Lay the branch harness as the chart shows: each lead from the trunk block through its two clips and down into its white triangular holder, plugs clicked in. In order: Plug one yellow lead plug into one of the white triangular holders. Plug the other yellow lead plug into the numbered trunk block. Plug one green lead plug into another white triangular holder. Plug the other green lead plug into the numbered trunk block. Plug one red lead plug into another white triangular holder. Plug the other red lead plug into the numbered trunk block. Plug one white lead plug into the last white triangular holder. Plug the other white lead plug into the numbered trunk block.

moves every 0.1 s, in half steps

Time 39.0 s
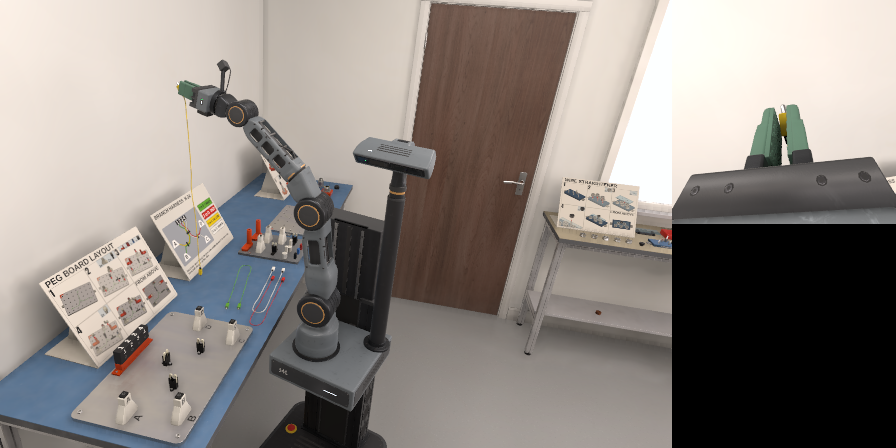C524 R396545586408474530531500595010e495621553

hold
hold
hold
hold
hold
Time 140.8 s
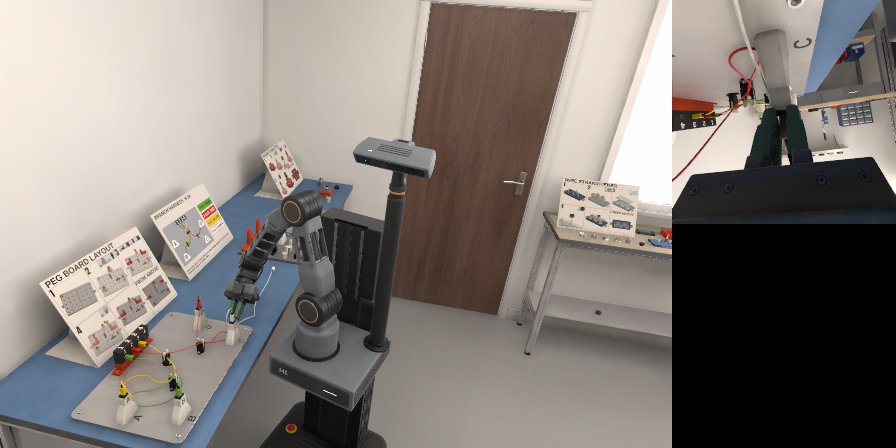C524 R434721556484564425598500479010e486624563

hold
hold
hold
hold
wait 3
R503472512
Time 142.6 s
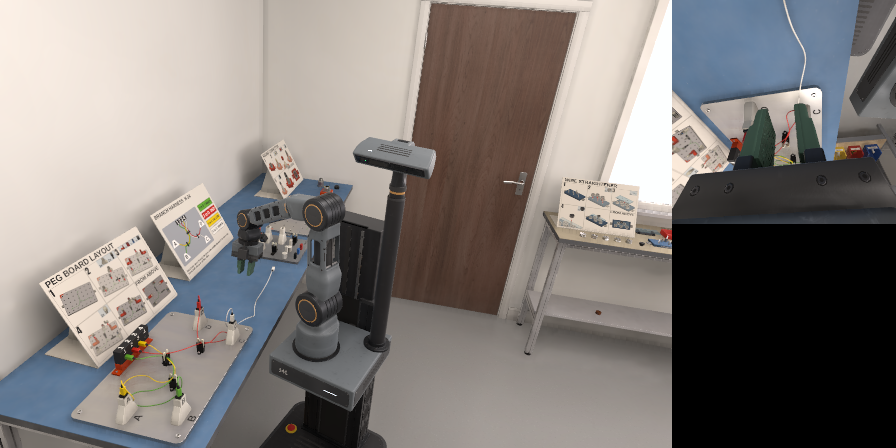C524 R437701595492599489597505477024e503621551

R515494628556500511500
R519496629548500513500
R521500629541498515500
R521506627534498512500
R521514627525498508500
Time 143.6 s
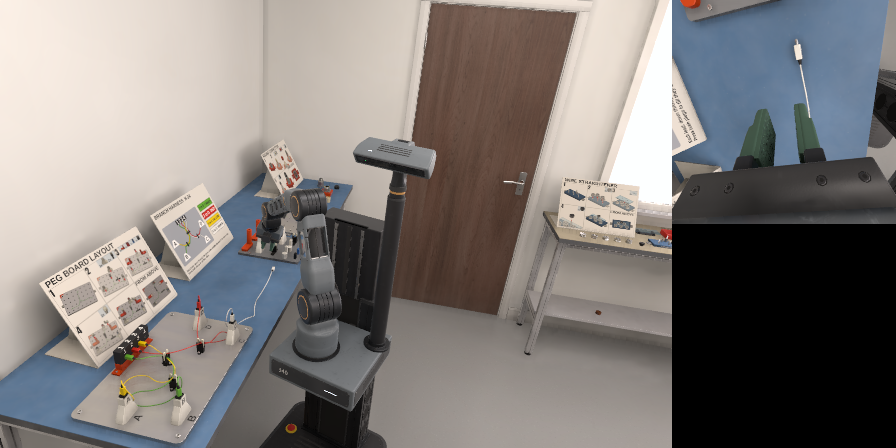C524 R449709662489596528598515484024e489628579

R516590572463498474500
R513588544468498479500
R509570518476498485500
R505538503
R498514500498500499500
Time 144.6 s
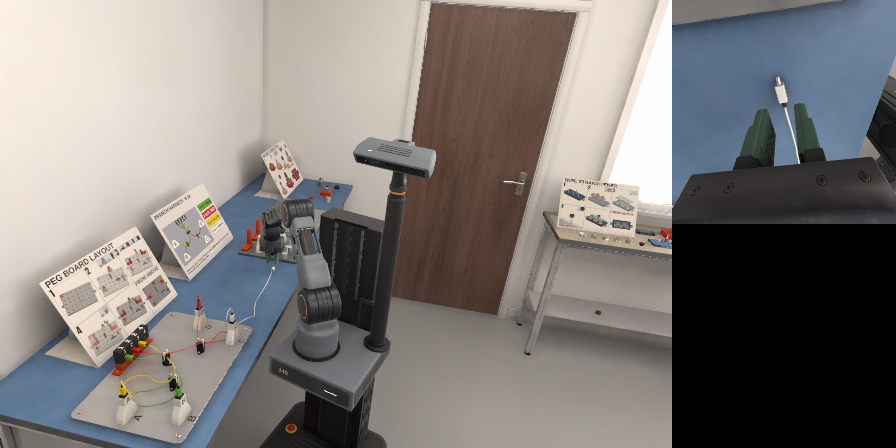C524 R452734673504600503599496486024e480645603

R502544501500496500500
R500536500
R500530500
R500520498
hold
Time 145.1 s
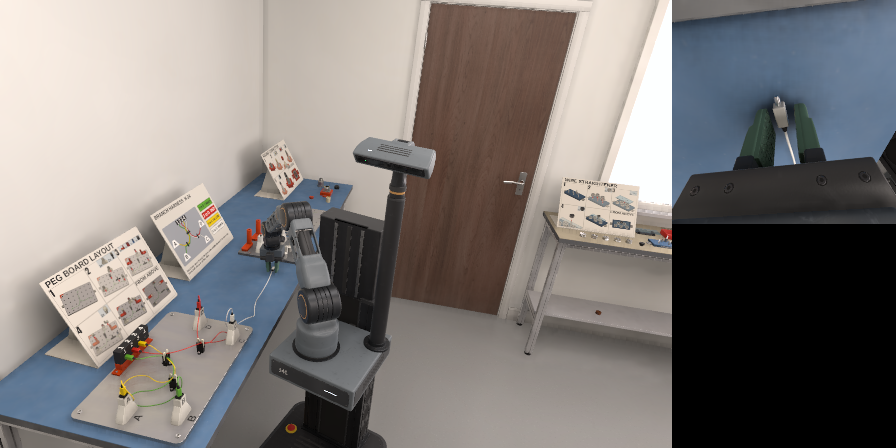C524 R452743673505600503599496488024e479649606

hold
hold
R500498500500500500476
hold
hold
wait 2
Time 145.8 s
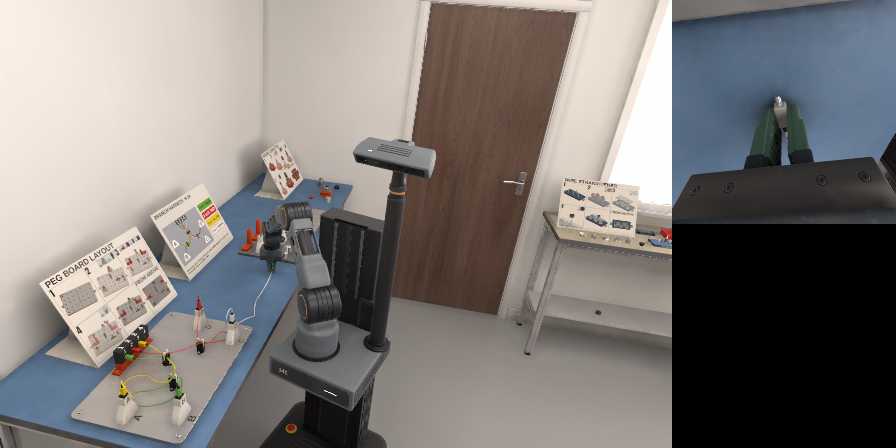C524 R452743673504600503599496488010e479649605

hold
R500484500
R500452500
R496420491502492501500
R489400472507478504500
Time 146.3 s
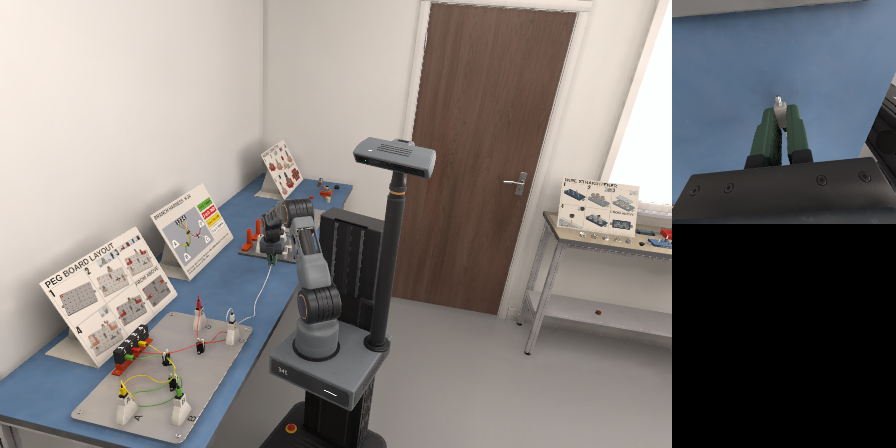C524 R452734672504600504599496490010e480645602

R483404449515462509500
R478422429519448512500
R474444418524438513500
R471456415527434510500
R473462414531432507500
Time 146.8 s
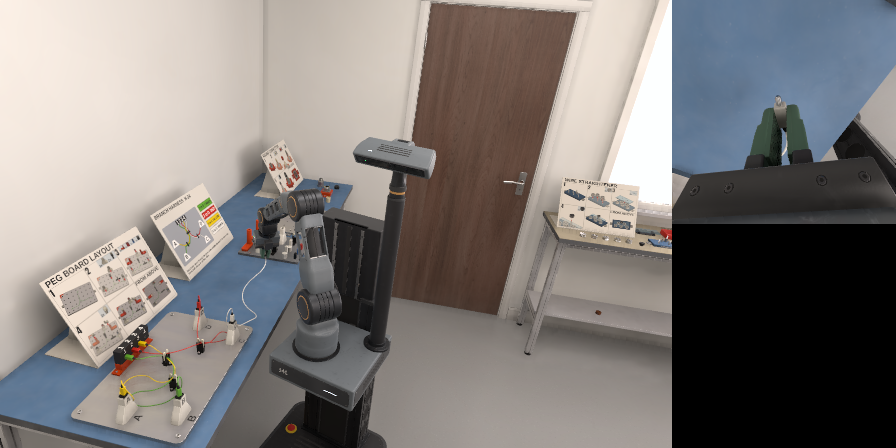C524 R445715654489597522593502538010e488627578

R470466413530434503500
R470470411527434500500
R467474407525432494500
R466478405522430490500
R464484404519430487500
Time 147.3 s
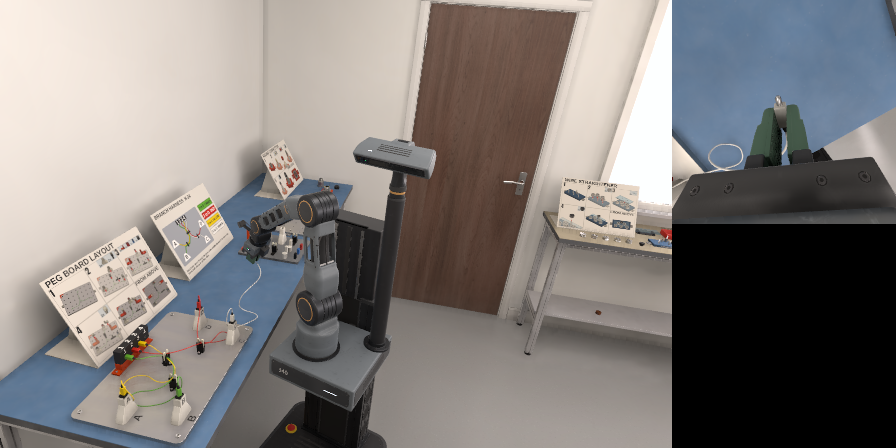C524 R436706627473590534547482586010e498621557

R462490404513430485500
R462494404508430482500
R462498402503430479500
R463504400501430479500
R465506399501430479500
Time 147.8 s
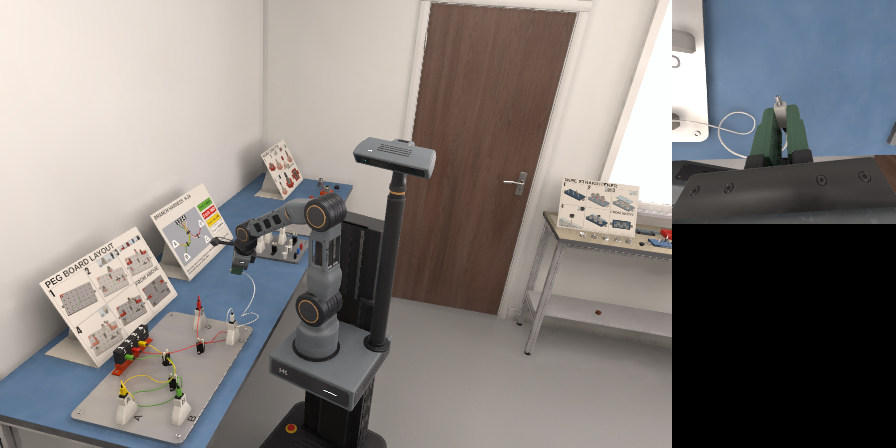C524 R426706601471593521482473595010e503621550

R467506399501430477500
R471508398501430477500
R472510396498430476500
R478510394498430474500
R480512394498432474500
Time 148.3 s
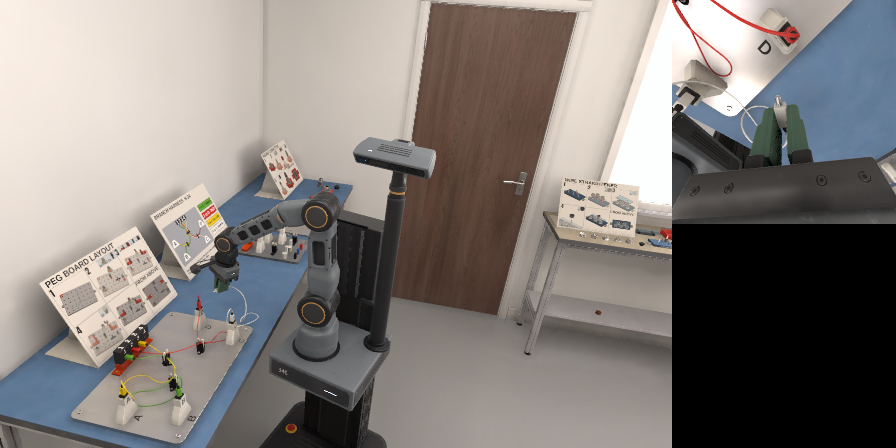C524 R419708577482598508429481568010e501621551

R481516389498434474500
R480518383496438476500
R481524379495448481500
R479532380494464485500
R478538386496480491500
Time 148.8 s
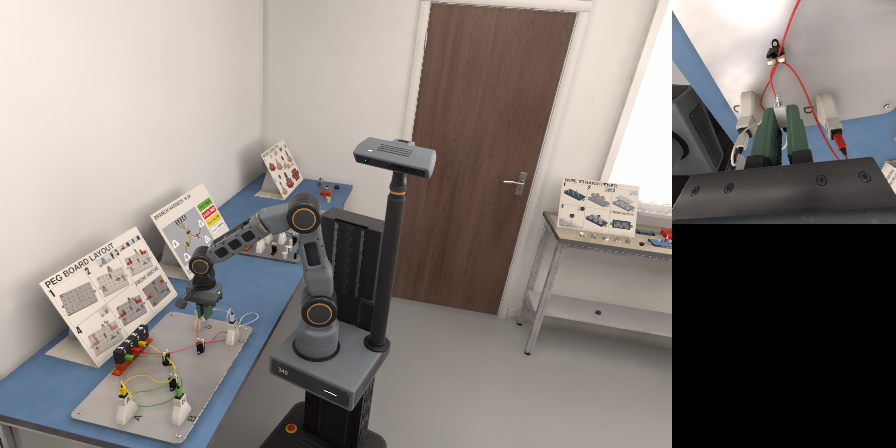C524 R413715543499600501403499523010e488622549

R479544396497492497500
R482548420
R489546455
R494536483
hold
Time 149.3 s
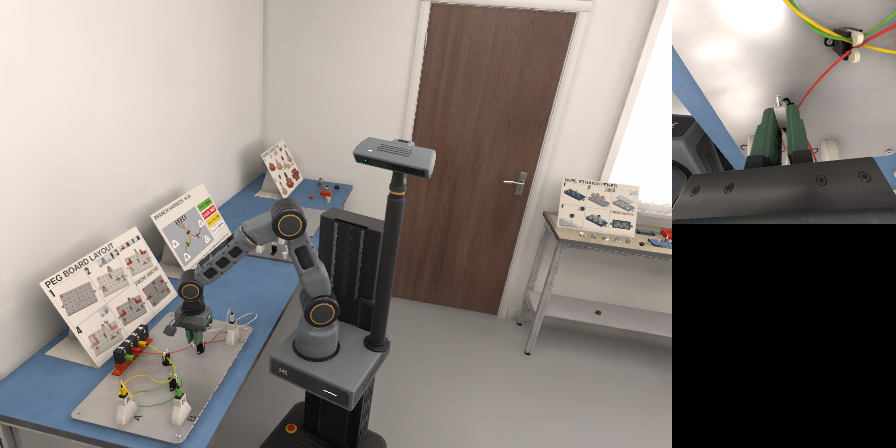C524 R410725529500600500402500521010e477625544

R500504500
hold
hold
hold
R498512500
R498522500
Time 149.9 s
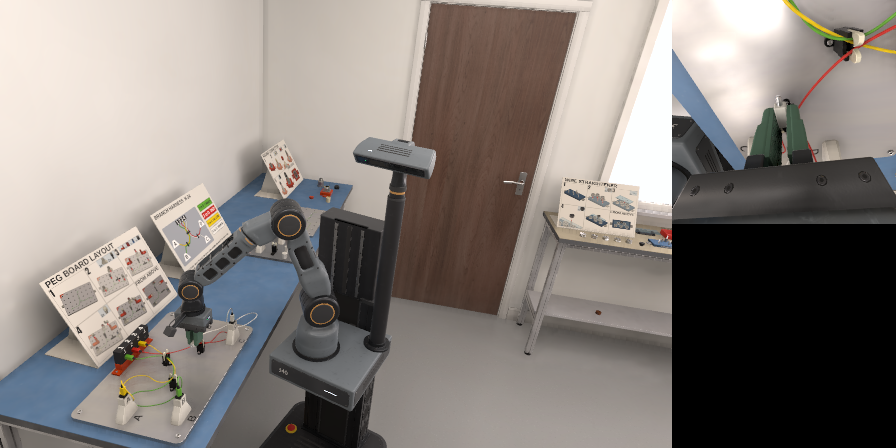C524 R410725529500600500402500521010e476626544

R498528500
R500526502
R500524502
R500520500
R500514500
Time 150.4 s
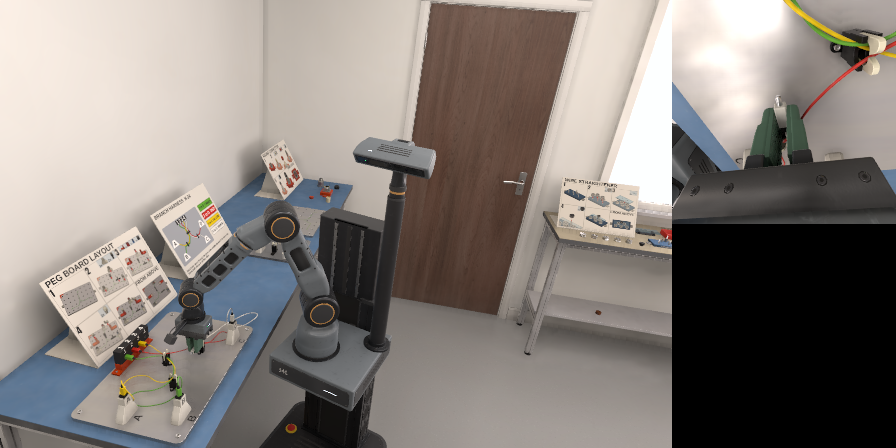C524 R410733529500600500402500521010e472627543

hold
hold
hold
hold
R495494479492502502500
R487486456483504504500
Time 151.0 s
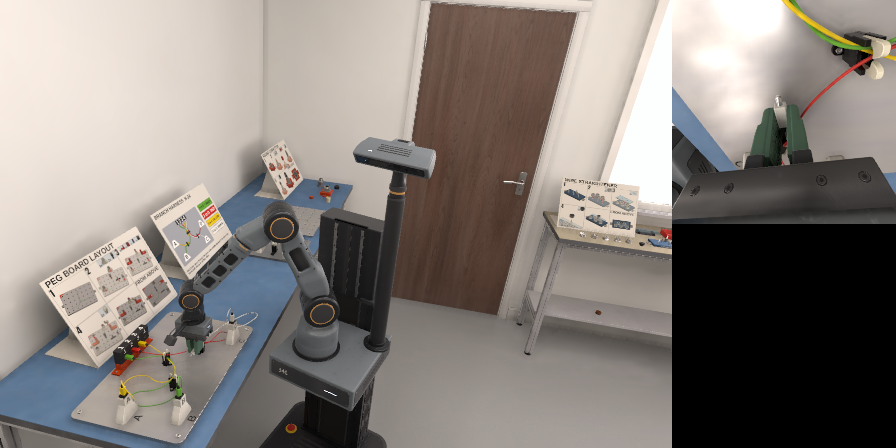C524 R410733528499600498402500522010e472627543

R482482443479508505500
R479482439479514505500
R472482435483520504500
R464482429486522503500
R459484426490526502500
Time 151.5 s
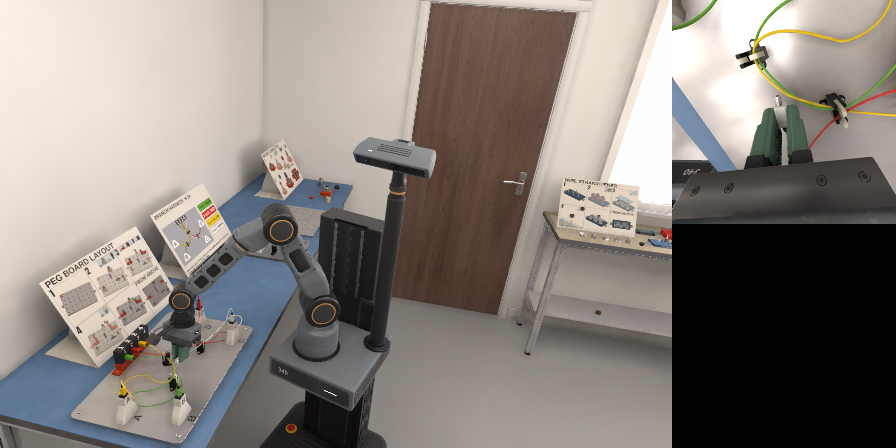C524 R403728511493598482406500535010e471628540

R458486430493534504500
R457488451497546503500
R459490475500556498500
R465492509503564495500
R473494533505568495500
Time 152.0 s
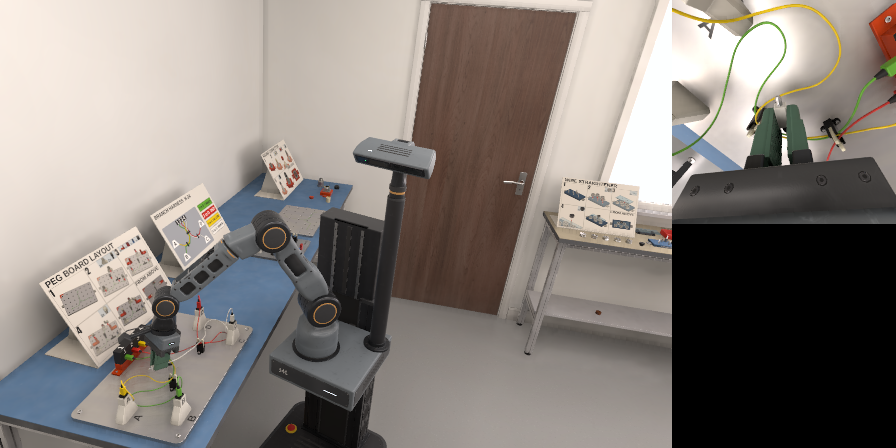C524 R392725501486598485430501572010e466632535

R478496546505570495500
R477498549506570492500
R477500551505570488500
R477500551504568484500
R479502548502564483500
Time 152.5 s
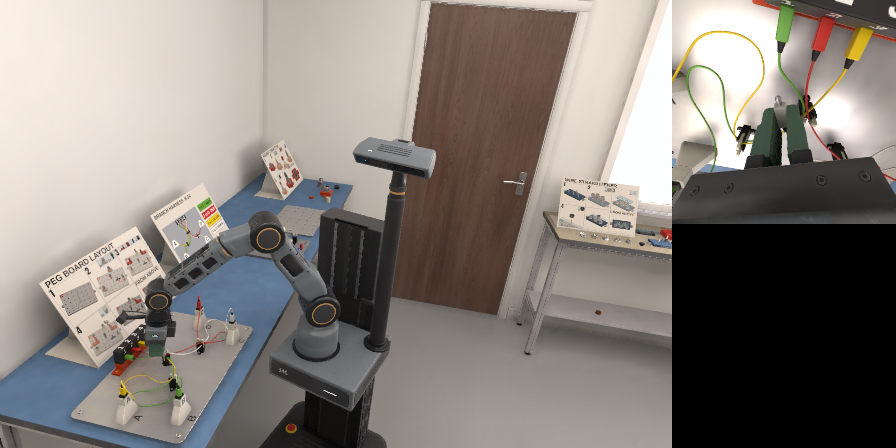C524 R386725514490599497487501599010e462634537

R481504542502556483500
R489504530501542487500
R492504518502526491500
R498502509501512496500
R499500502500504498500
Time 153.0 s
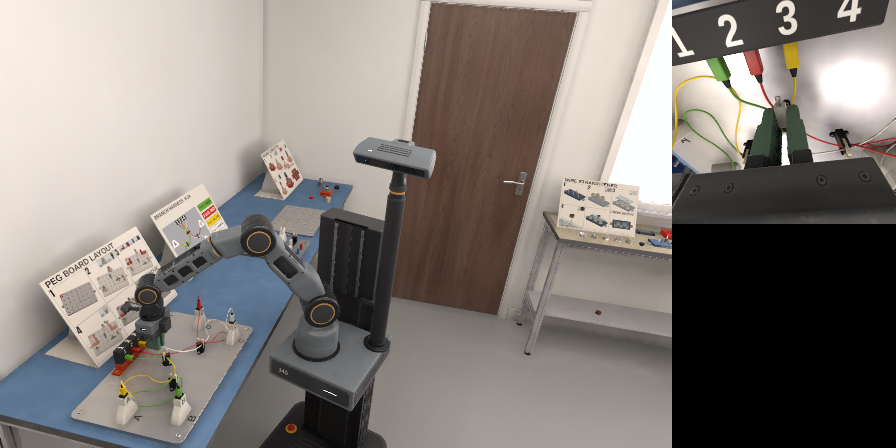C524 R383726522500600500521500598010e457637539

hold
hold
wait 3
R502500500
hold
hold
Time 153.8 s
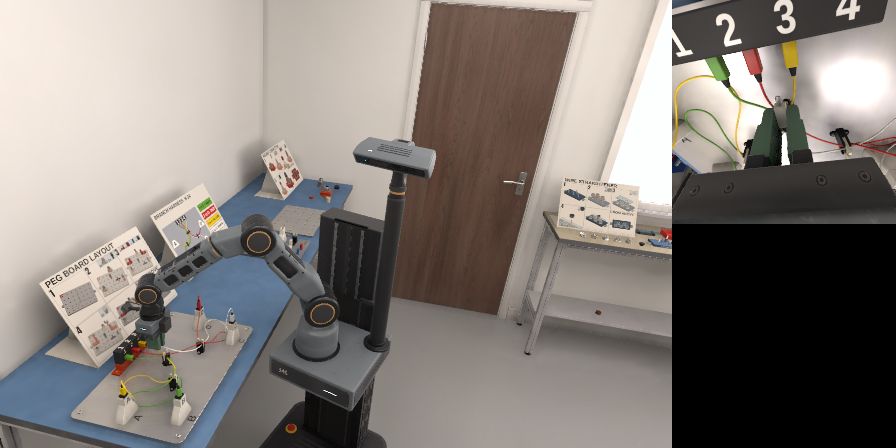C524 R383725521500600500521500598010e457637539

hold
R500510500
R500522500
R500526500
R500524500
R500522500
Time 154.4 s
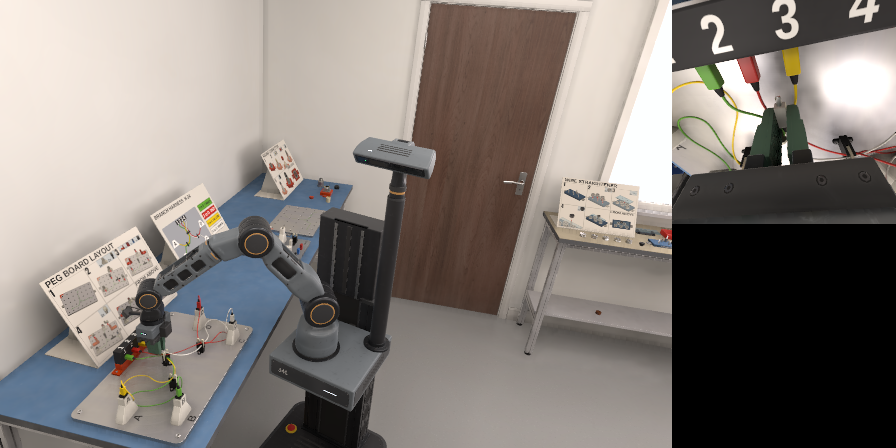C524 R383730521500600500521500598010e455638539

R500522500
R500514500
hold
hold
R495488505501500504500
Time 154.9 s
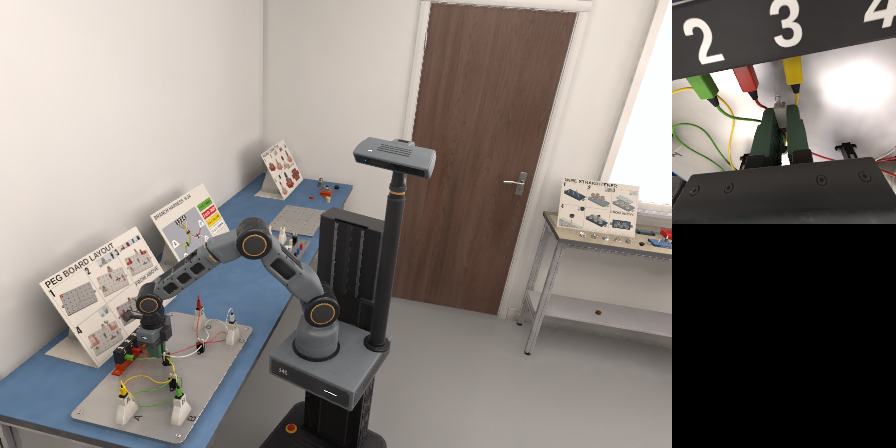C524 R383733521500600500521500598010e454639538

R489476513502500508500
R487474522
R488482526
R495494530
R500506533
